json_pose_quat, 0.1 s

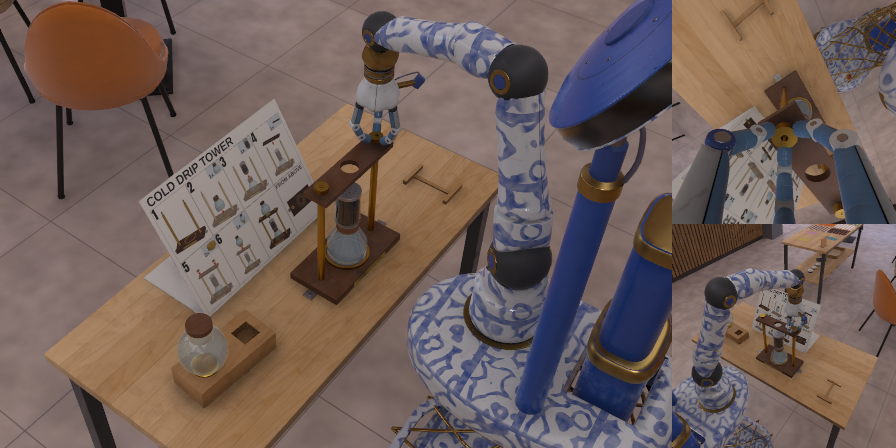R 459 -159 302, 0 0 -100, -41 91 0, 22, tips 0 -20 146, 18 9 146, -15 9 146. Base. Camera -211 1041 1435, 38 -59 -71, -84 -55 1
{"arm": {"position": [0.459, -0.159, 0.302], "rotation": [0.001, 0.210, -0.978, -0.001], "gripper": 0.022, "thumb": [0.000, -0.020, 0.146], "index": [0.018, 0.009, 0.146], "middle": [-0.015, 0.009, 0.146]}, "base": [0.000, 0.000, 0.000]}

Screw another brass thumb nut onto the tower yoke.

{"arm": {"position": [0.461, -0.159, 0.302], "rotation": [0.001, -0.044, -0.999, -0.001], "gripper": 0.008, "thumb": [0.001, -0.007, 0.140], "index": [-0.003, -0.001, 0.135], "middle": [0.002, 0.001, 0.136]}}
